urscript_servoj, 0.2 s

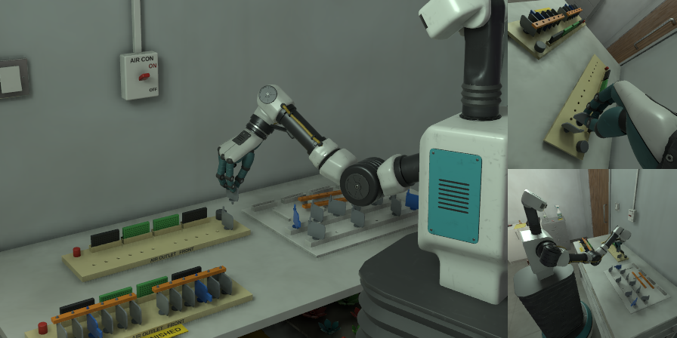R joints 60 -5 68 33 -100 -62, 655 -83 139, 14 2 -99, 24 97 5, 0, tips 15 41 124, 24 54 125, 6 55 125, -10 42 56, -22 41 51. Torso joints 278. Base. Camera -466 1189 822, 60 -72 -35, -76 -65 2
servoj([1.0521, -0.0841, 1.1837, 0.5810, -1.7478, -1.0850])
rq_move(255)
set_thumb([0.015, 0.041, 0.124])
set_index([0.024, 0.054, 0.125])
set_middle([0.006, 0.055, 0.125])
set_ring([-0.010, 0.042, 0.056])
set_little([-0.022, 0.041, 0.051])
set_torso([0.278])
set_base([0.000, 0.000, 0.0000])

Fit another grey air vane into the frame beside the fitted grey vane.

servoj([1.1170, -0.1218, 1.0194, 0.5454, -1.6438, -1.1234])
set_thumb([0.017, 0.056, 0.118])
set_index([0.022, 0.047, 0.122])
set_middle([0.006, 0.048, 0.121])
set_ring([-0.010, 0.043, 0.056])
set_little([-0.021, 0.041, 0.052])
